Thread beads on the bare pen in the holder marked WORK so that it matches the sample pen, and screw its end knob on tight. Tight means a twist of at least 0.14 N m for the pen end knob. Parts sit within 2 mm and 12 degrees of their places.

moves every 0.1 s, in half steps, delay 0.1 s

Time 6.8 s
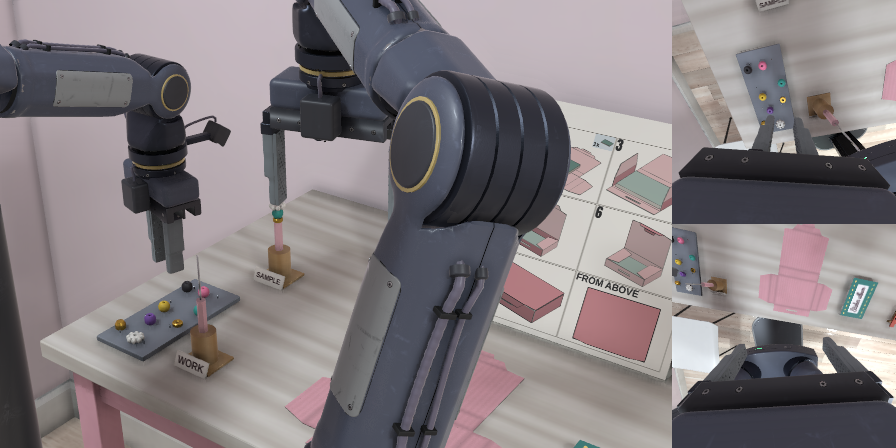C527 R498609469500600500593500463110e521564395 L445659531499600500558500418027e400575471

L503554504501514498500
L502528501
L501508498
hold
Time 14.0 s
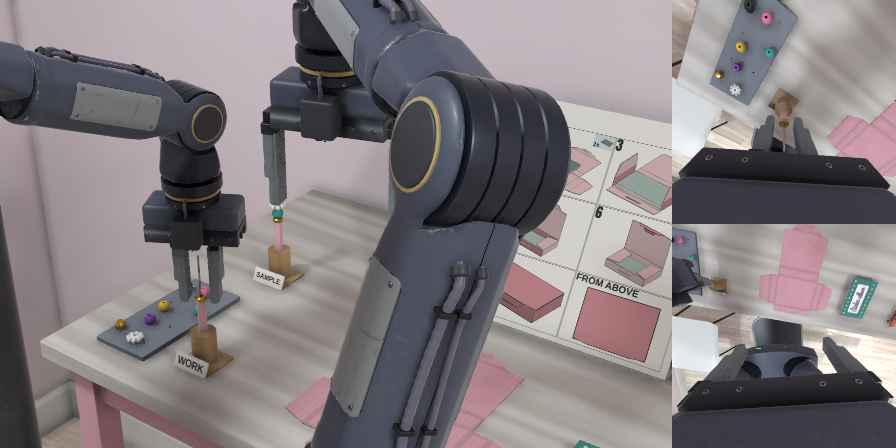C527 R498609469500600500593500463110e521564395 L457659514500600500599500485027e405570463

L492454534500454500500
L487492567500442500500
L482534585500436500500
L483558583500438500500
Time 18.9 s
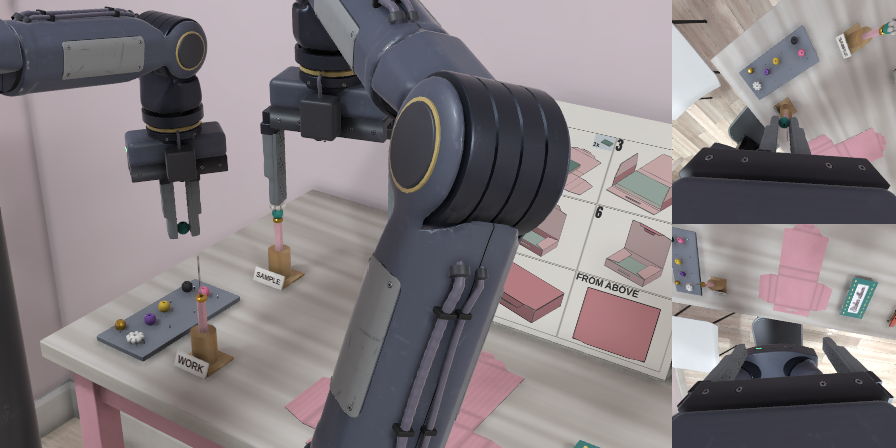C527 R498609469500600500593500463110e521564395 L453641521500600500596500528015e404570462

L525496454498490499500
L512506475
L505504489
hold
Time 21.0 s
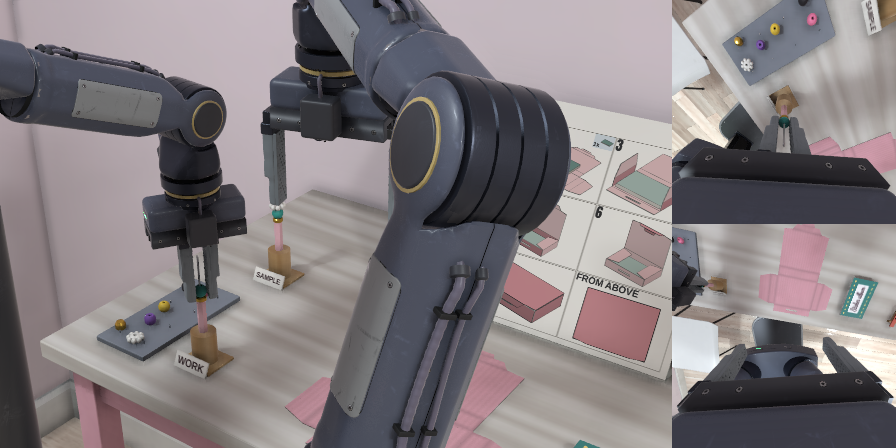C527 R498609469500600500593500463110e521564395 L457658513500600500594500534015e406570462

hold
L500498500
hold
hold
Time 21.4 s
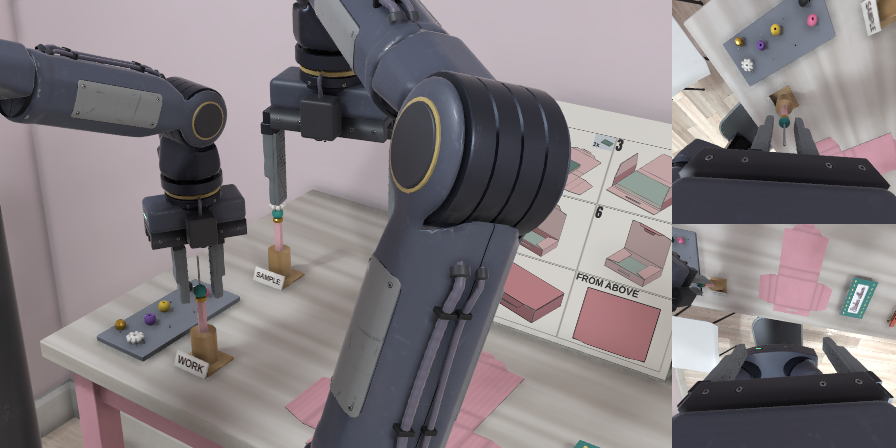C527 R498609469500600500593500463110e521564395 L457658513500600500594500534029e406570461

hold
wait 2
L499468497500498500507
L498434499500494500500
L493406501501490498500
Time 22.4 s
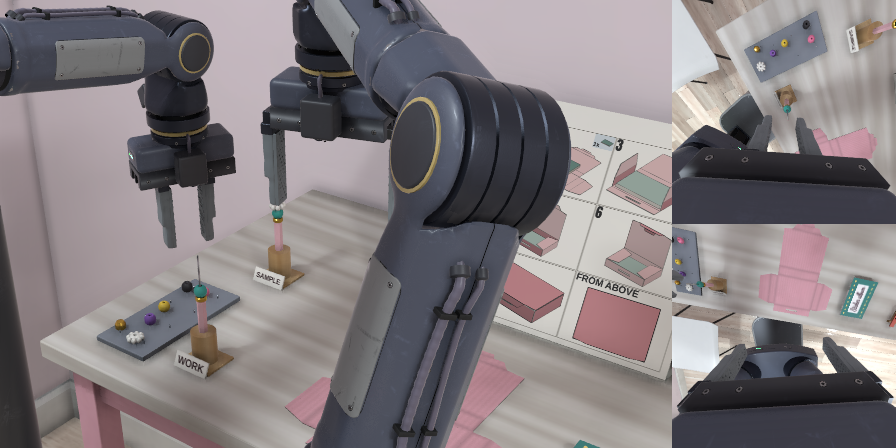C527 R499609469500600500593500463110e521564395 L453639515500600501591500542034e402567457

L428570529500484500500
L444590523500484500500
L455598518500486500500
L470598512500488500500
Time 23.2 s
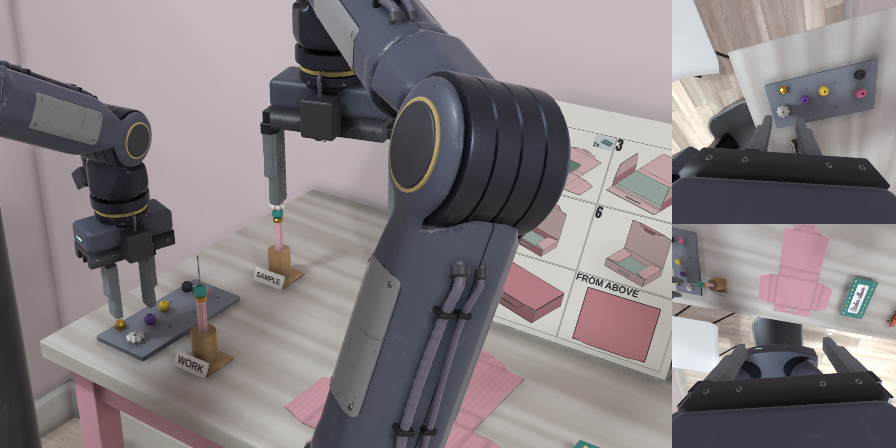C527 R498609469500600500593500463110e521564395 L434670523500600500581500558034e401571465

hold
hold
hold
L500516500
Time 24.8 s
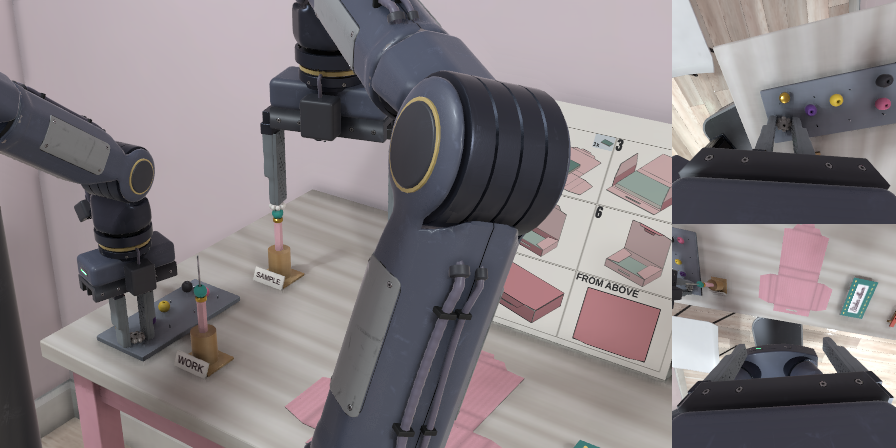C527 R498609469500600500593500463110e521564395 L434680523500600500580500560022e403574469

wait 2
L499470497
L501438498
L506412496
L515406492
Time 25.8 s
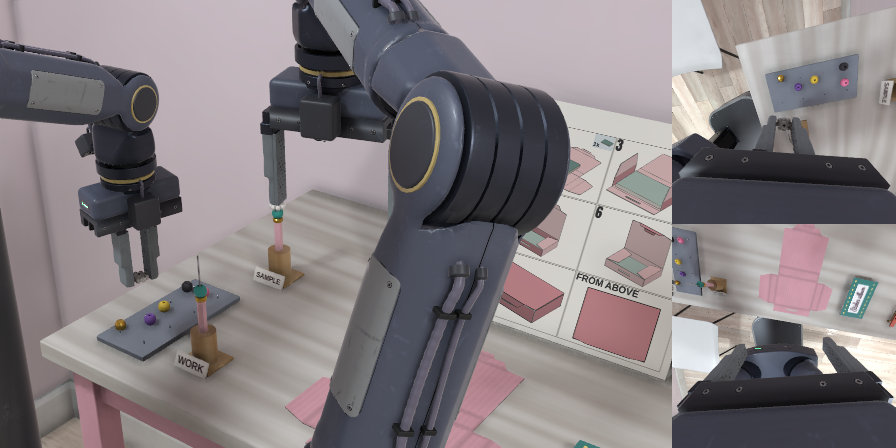C527 R498609469500600500593500463110e521564395 L439655521500600500580500560022e399569459

L563428473
L565444472
L558466473
L546486478
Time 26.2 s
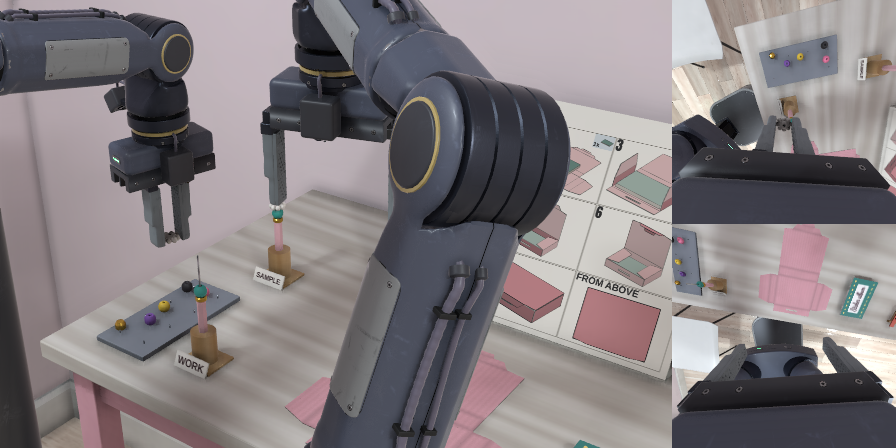C527 R498609469500600500593500463110e521564395 L451640517500600500580500560022e402567457

L526496488
L510500494
hold
hold
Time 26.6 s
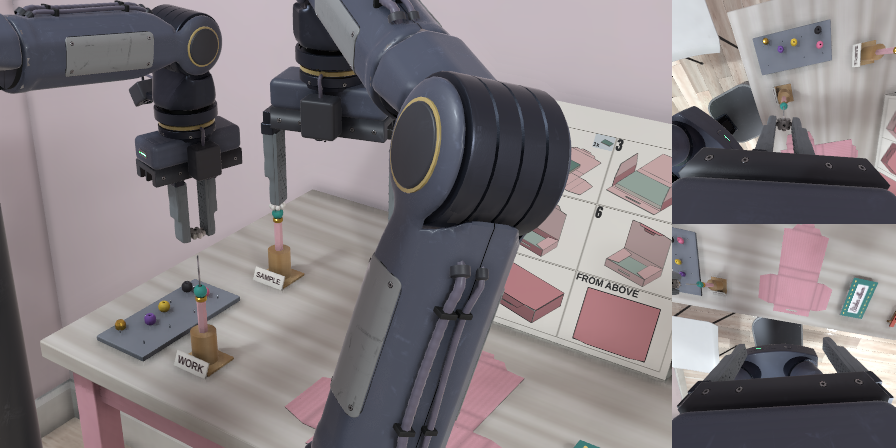C527 R499609469500600500593500463110e521564395 L457638514500600500580500560022e405567457

L498498499
hold
hold
L498500499
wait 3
L499514497
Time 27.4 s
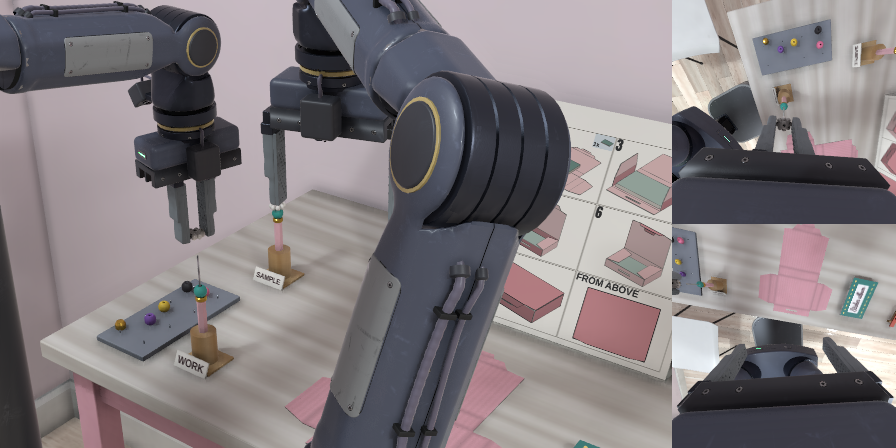C527 R498609469500600500593500463110e521564395 L457639514500600500580500560022e405567457

L500528496
L500530496
L501522498
L498522499
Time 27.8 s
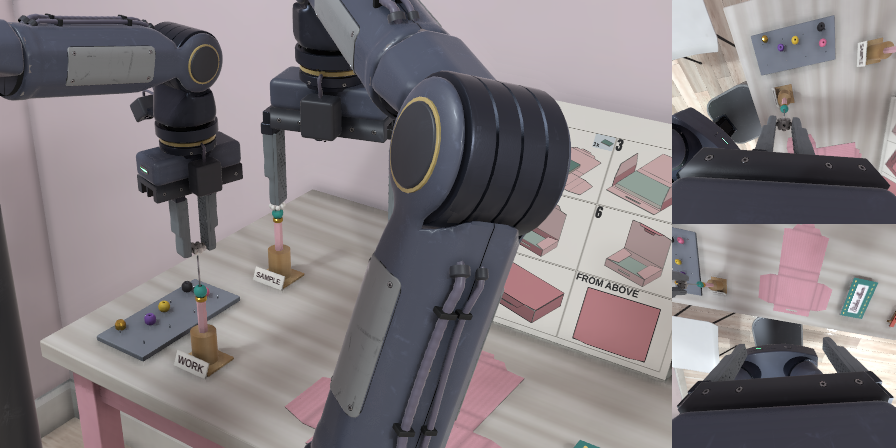C527 R498609469500600500593500463110e521564395 L457644514500600500580500560022e405568457

L498526499
L498534499
L501542498
L501536498
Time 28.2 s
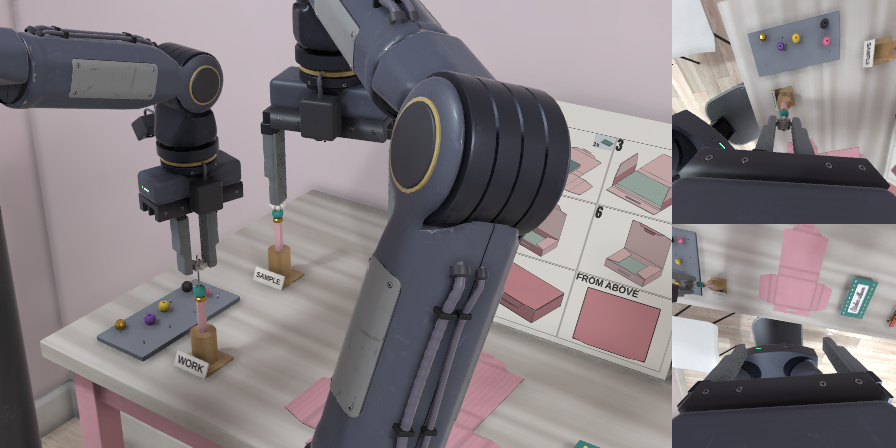C527 R498609469500600500593500463110e521564395 L457650514500600500580500560022e406568458

L499526497
L498512499
hold
hold
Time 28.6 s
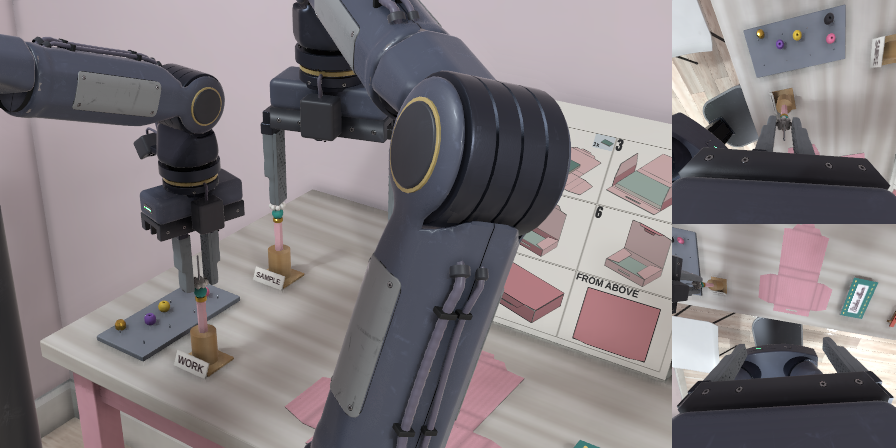C527 R498609469500600500593500463110e521564395 L457655514500600500580500560022e407569460

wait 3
L501500498
hold
hold
L499500497
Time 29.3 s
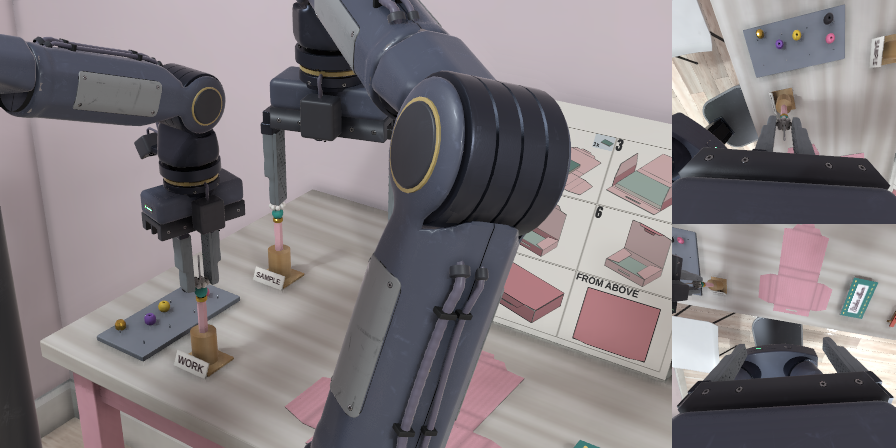C527 R498609469500600500593500463110e521564395 L457655514500600500580500560022e407569460

hold
L499500497500500500514
L499500497500500500512
hold
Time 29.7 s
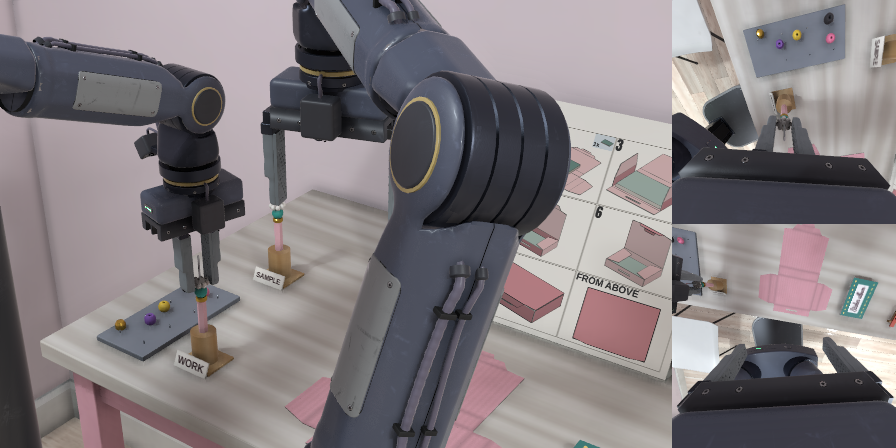C527 R498609469500600500593500463110e521564395 L457655514500600500580500560022e407569460

hold
hold
hold
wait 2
L498476508500500500493
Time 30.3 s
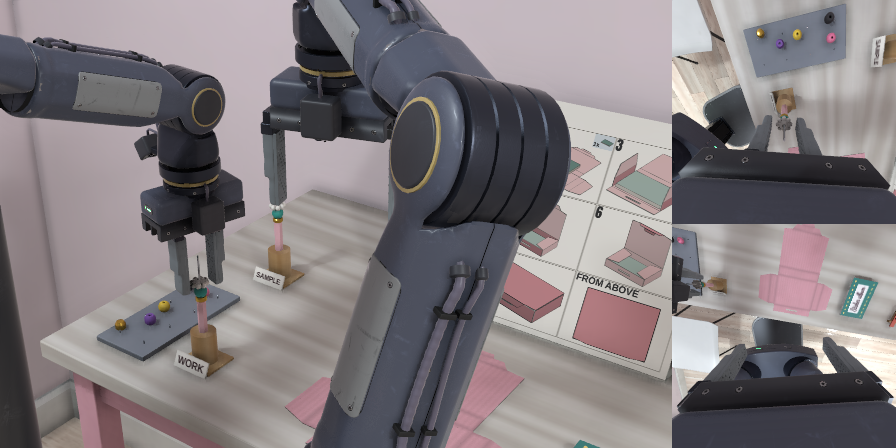C527 R498609469500600500593500463110e521564395 L457655514500600500580500560034e407569460

L496458521
L493472550
L490506578
L487532594
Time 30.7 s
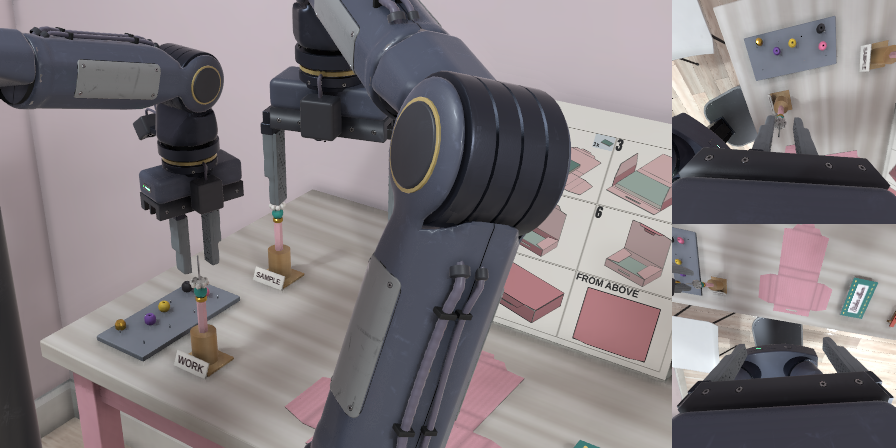C527 R498609468500600500593500463110e521564395 L456650519500600500580500560027e408569461

L489540590
L489546586
L489554580
L489562571
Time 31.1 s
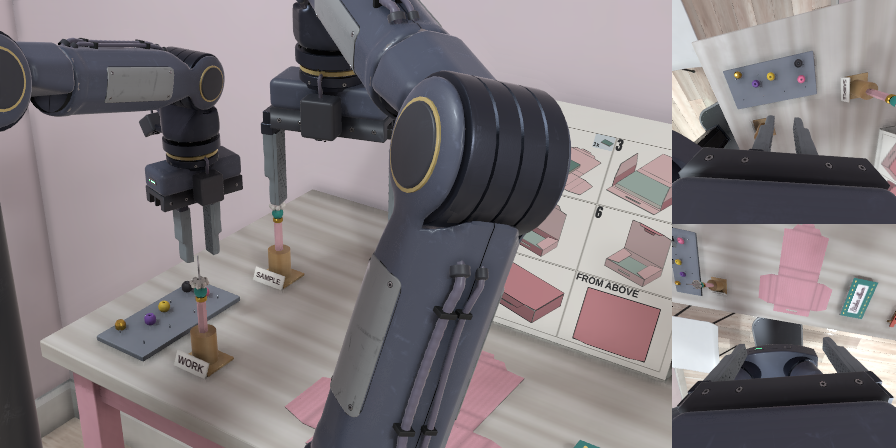C527 R498609469500600500593500463110e521564395 L454657538500600499580501560027e414578474

L492564556
L495556538503500499500
L497544519
L499526506
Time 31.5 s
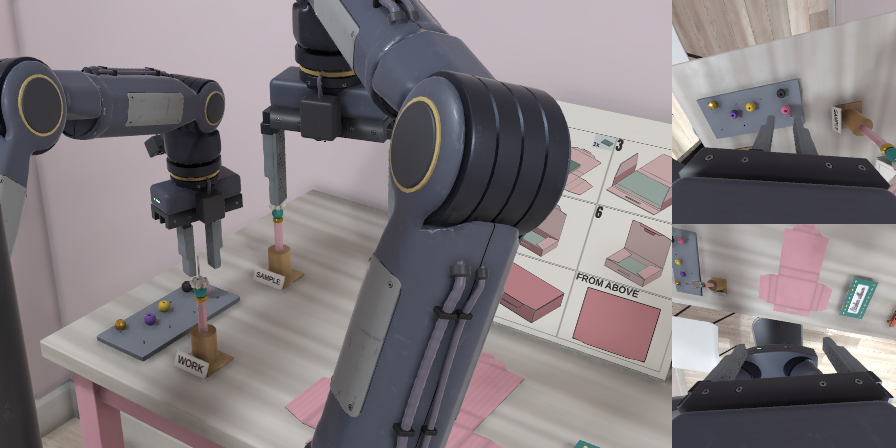C527 R498609469500600500593500463110e521564395 L453670550500600499580501560027e418588484

hold
hold
hold
hold
L499510497
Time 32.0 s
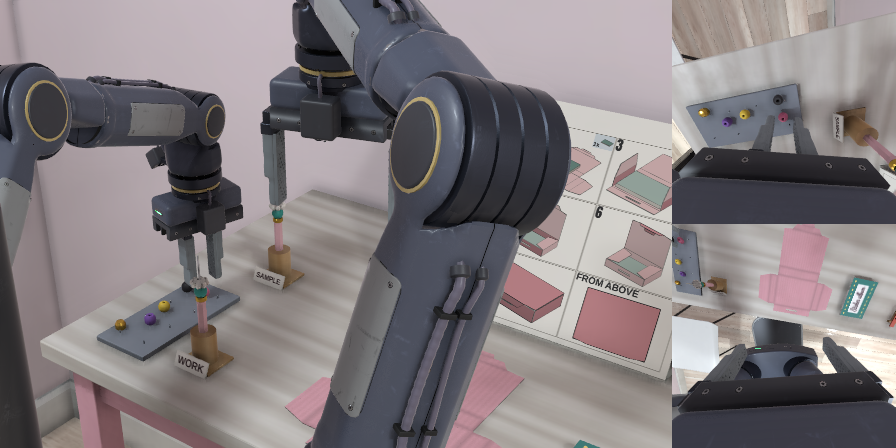C527 R498609469500600500593500463110e521564395 L453674551500600500580500560027e419589485

L497522496
L497528496
L499522497
L499516497
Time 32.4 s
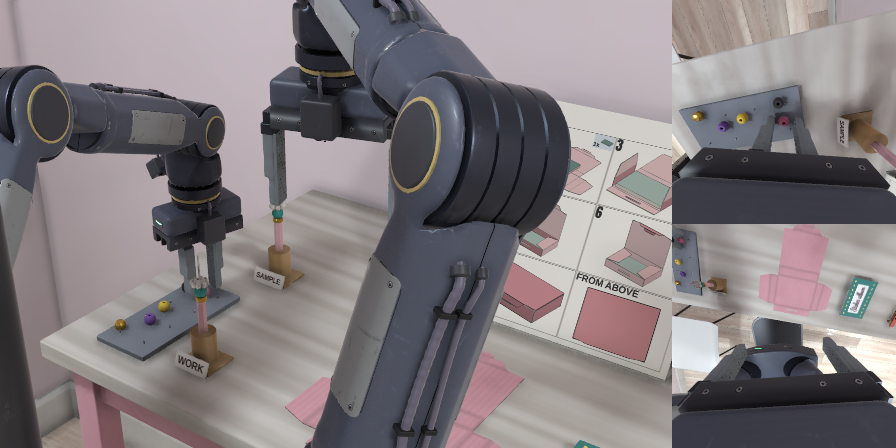C527 R498609469500600500593500463110e521564395 L452678551500600500580500560027e419590486

L498508499
L498504499
hold
hold
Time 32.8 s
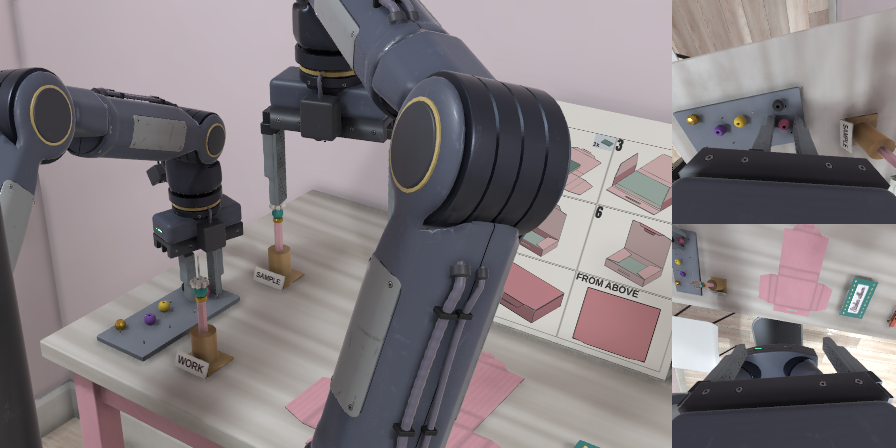C527 R498609469500600500593500463110e521564395 L452680551500600500580500560027e419591486

L499496497500500500485
hold
hold
hold
L500500500
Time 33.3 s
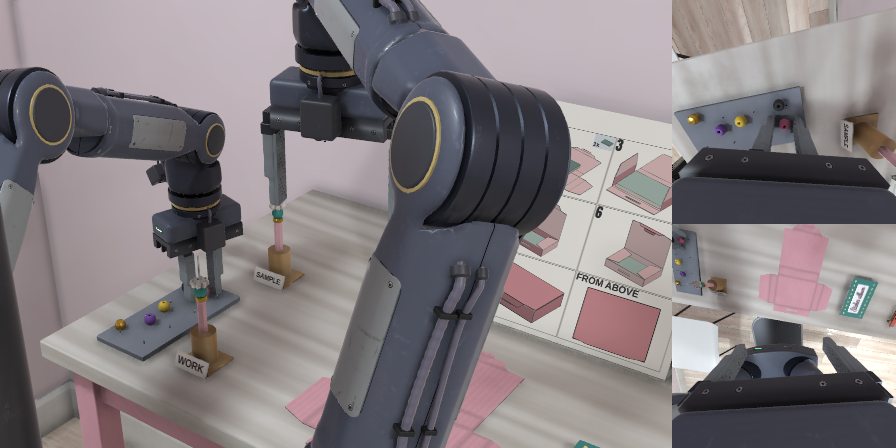C527 R498609469500600500593500463110e521564395 L452680550500600500580500560027e419590486

hold
hold
hold
L499466497
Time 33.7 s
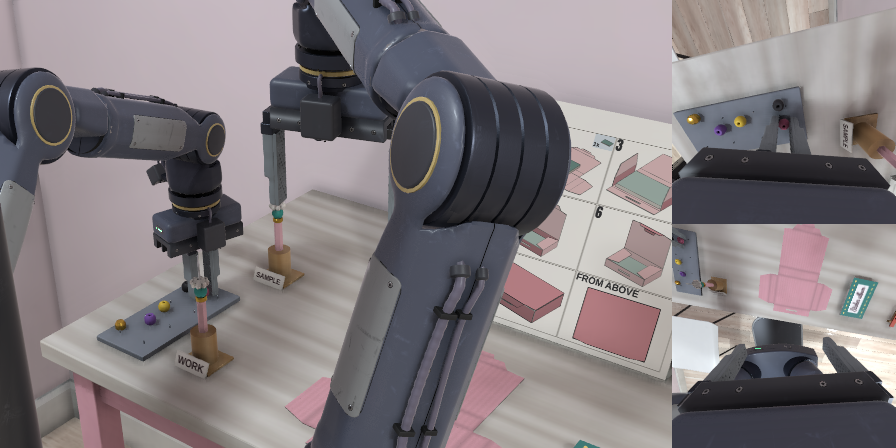C527 R498609469500600500593500463110e521564395 L452680551500600500580500560015e419591486

L501432494500504500500
L503404481500508500500
L504398464500512500500e478460464
L506400447500512500500
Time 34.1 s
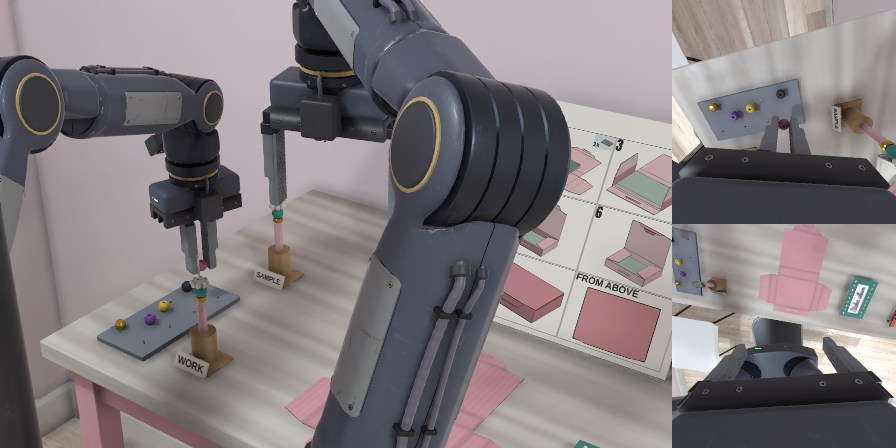C527 R498609469500600500593500463110e521564395 L453666548500600500582500557015e418586483

L509408433500512500500
L511420419500512500500
L511430410500512500500
L512442403497512501500
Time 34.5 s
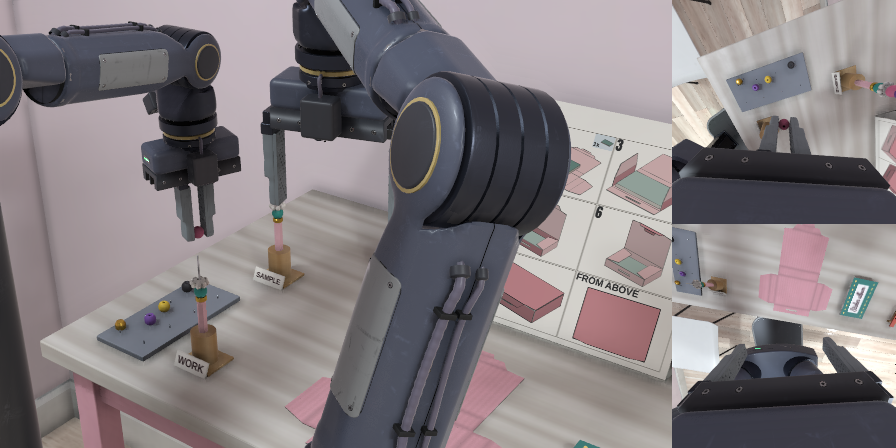C527 R498609469500600500593500463110e521564395 L455648534500600501587499549015e412576472

L511456405497512501500
L510472418500510500500
L507484436500506500500
L504494466
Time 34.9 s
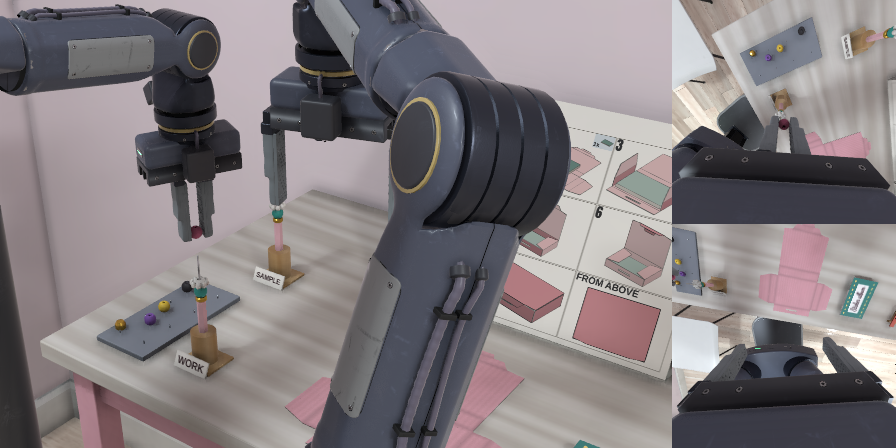C527 R498609469500600500593500463110e521564395 L457640516500600501590499543015e405569460

hold
hold
hold
L501512498
L502526496
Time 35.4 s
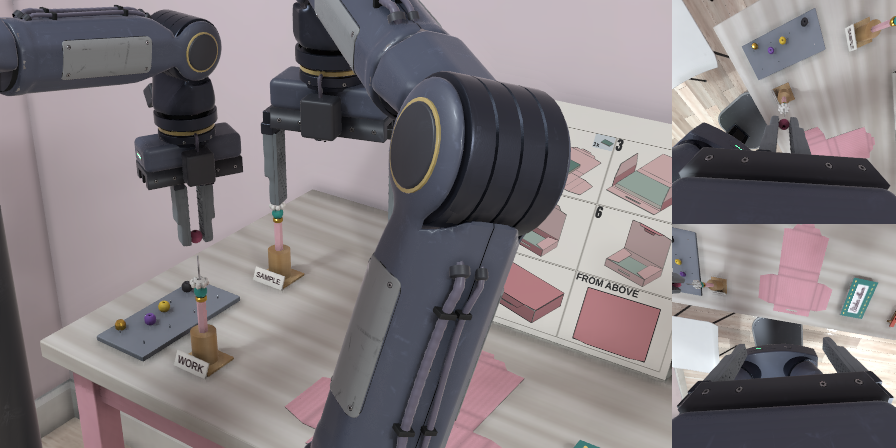C527 R498609469500600500593500463110e521564395 L457640514500600500591500542015e404568458

L501528498
L498520499
L498526499
L498536499
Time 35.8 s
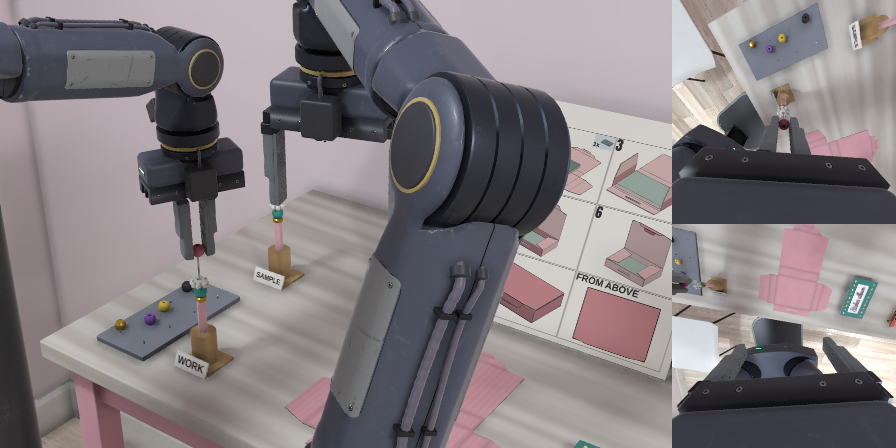C527 R498609469500600500593500463110e521564395 L457645514500600500591500542015e405568458

L498536499500502500500
L500526500
L499514497
hold
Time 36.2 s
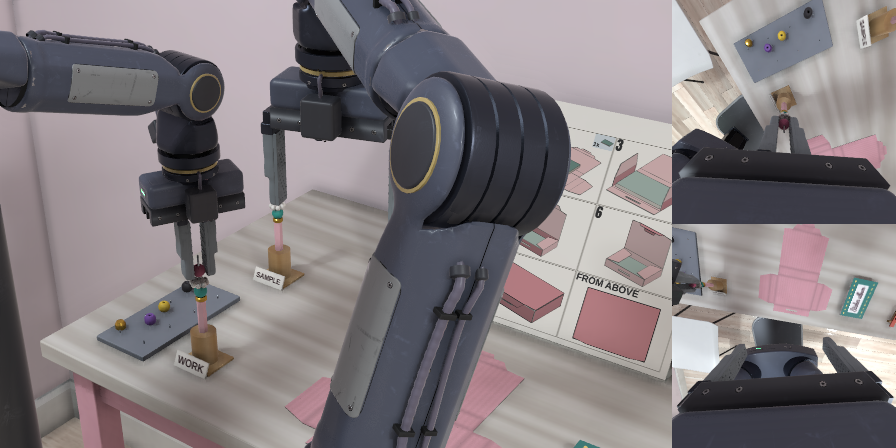C527 R498609469500600500593500463110e521564395 L457652514500600500591500541015e406569460

hold
hold
L500498500500500500514
L501498498500500500512
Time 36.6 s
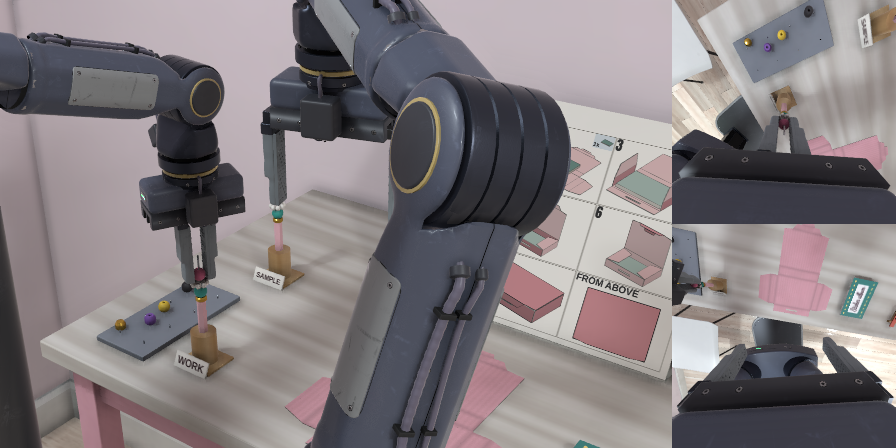C527 R498609469500600500593500463110e521564395 L457652514500600500591500542015e406569460

hold
hold
hold
hold
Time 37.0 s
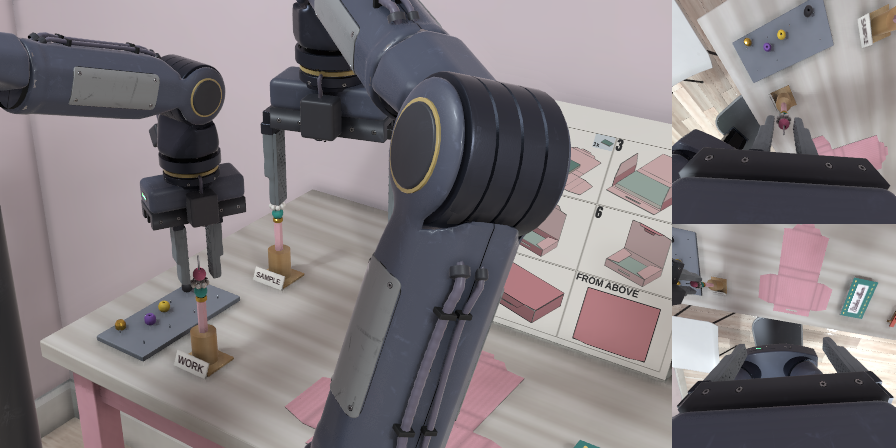C527 R498609469500600500593500463110e521564395 L457652514500600500591500542027e406569460

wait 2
L490472506500502500500
L480452517500506500500
L458476539500510500500
L438524556500514500500
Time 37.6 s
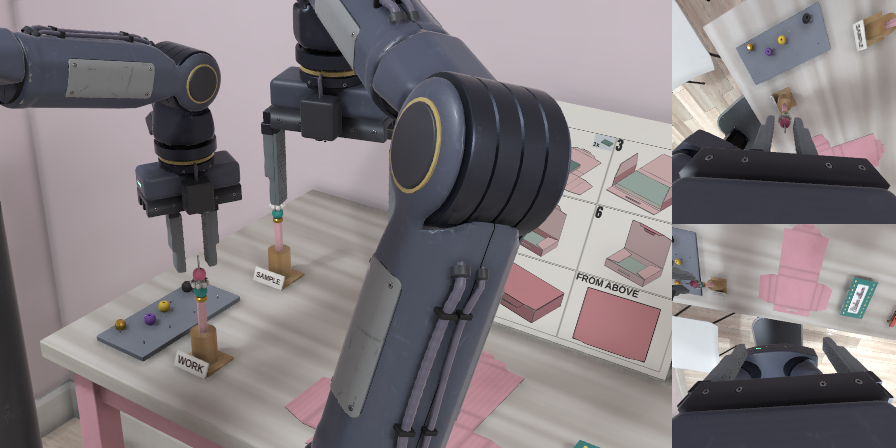C527 R498609469500600500593500463110e521564395 L455647516500600500592500540027e404569460

L429560565500516500500
L434574561500516500500
L446584549500514500500
L459588538502512501500
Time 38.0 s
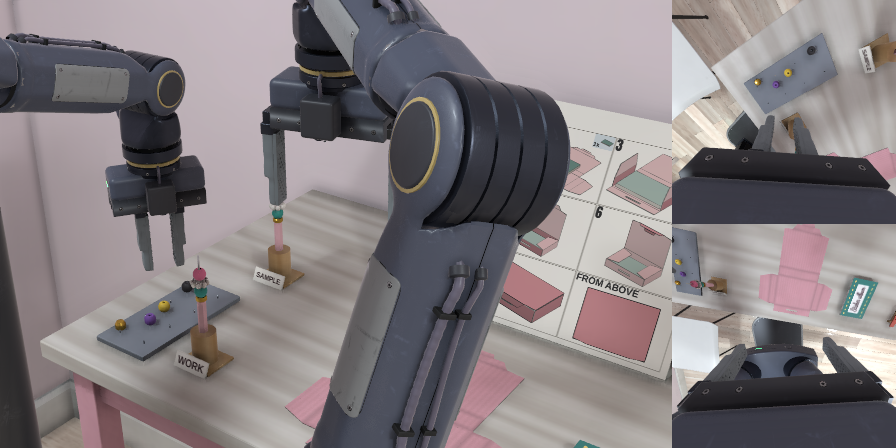C527 R498609469500600500593500463110e521564395 L443656528500600499595500530027e402572466

L473578522502510501500
L487556509503508499500
L495530502
L500508500500502500500
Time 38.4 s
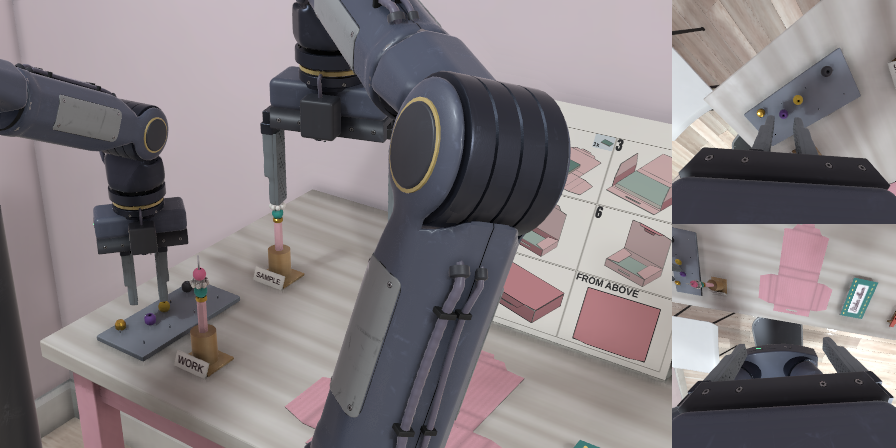C527 R498609469500600500593500463110e521564395 L437672534500600500597500523027e403577473

hold
L501498498
L499500497
L499512497
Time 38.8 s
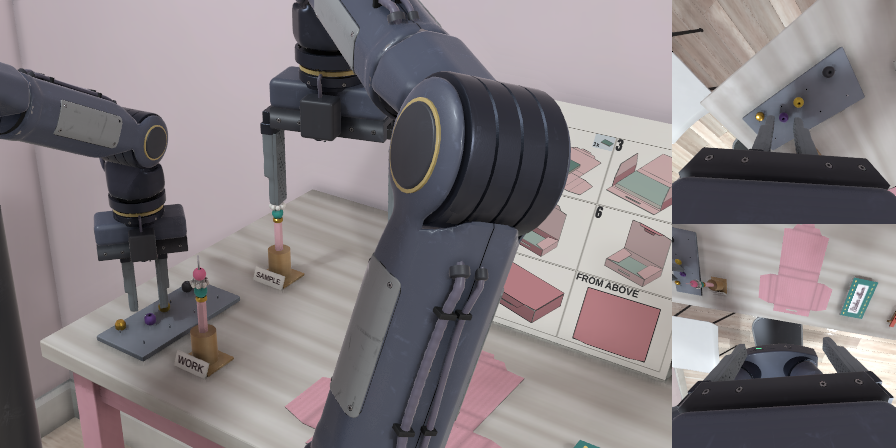C527 R498609469500600500593500463110e521564395 L437674534500600500598500522027e403577474

L499522497
L501526498
L501520498
L499514497
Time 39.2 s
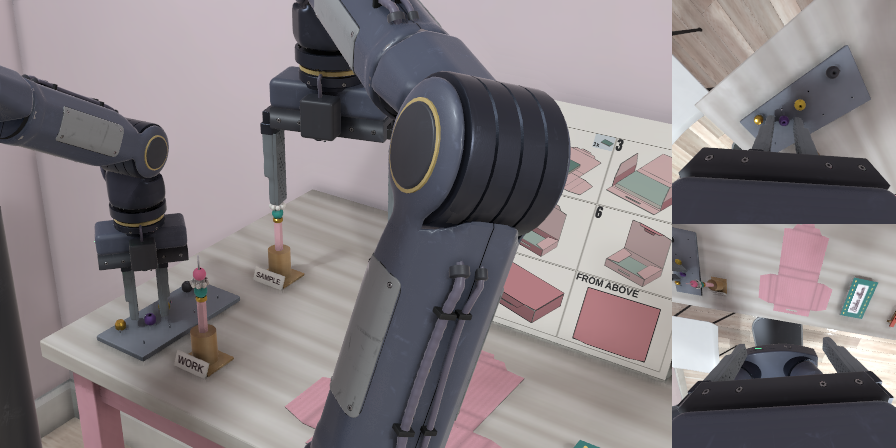C527 R498609469500600500593500463110e521564395 L437677534500600500598500522027e404578475

L499508497
L501504498
L501500498
hold
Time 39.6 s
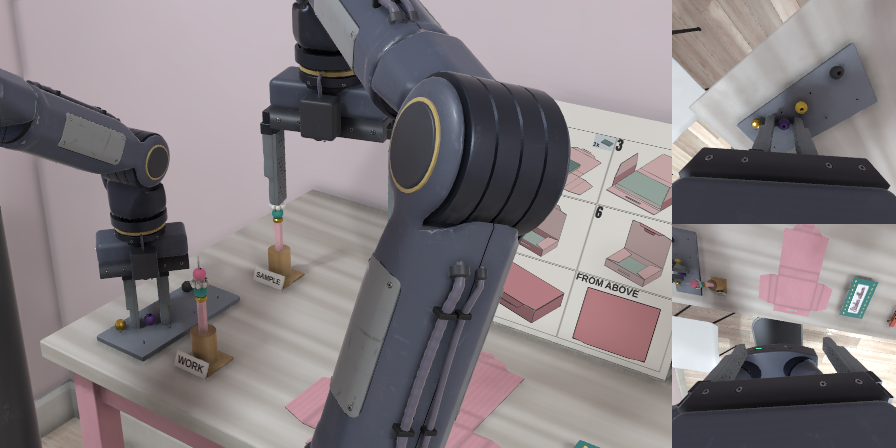C527 R498609469500600500593500463110e521564395 L437680533500600500598500522027e404579476

L501498498500500500484
hold
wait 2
L498498499
hold
